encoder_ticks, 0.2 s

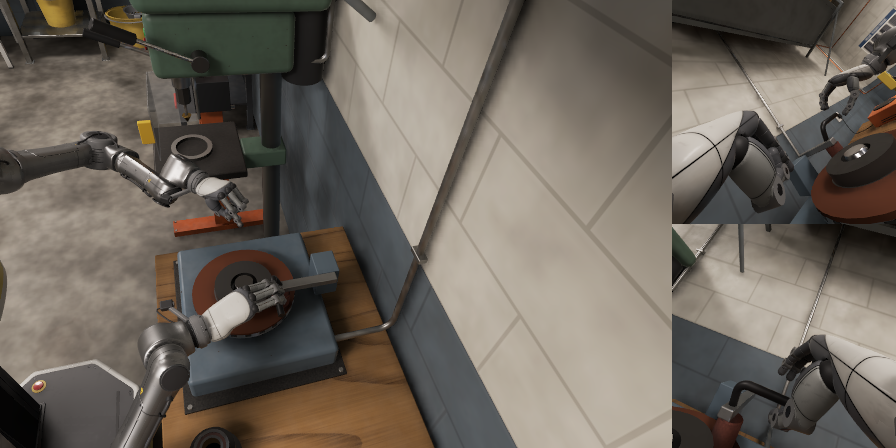R joints 33 43 -7 117 -153 49 -141, 703 -184 167, 72 34 -60, 64 0 77, 51, tips 13 17 134, 25 84 136, 7 84 135, -11 85 131. L joints 42 54 -44 115 27 -15 41, 687 87 132, 51 -59 -63, -41 48 -78, 0, tips 23 -48 87, 19 -49 133, 6 -47 80, -11 -43 71. Torso joints 719. Camera 612 -715 998, 27 63 -73, 95 -29 10
2419,2542,1973,3378,309,2603,449,51,13,17,134,25,84,136,7,84,135,-11,85,131,2527,2662,1543,3359,2355,1881,2517,0,23,-48,87,19,-49,133,6,-47,80,-11,-43,71,719

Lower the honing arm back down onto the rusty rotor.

2410,2585,2013,3434,355,2649,464,66,12,10,134,25,93,136,6,93,135,-11,93,131,2527,2662,1543,3358,2355,1880,2517,0,23,-48,87,19,-48,133,6,-47,80,-11,-43,72,719
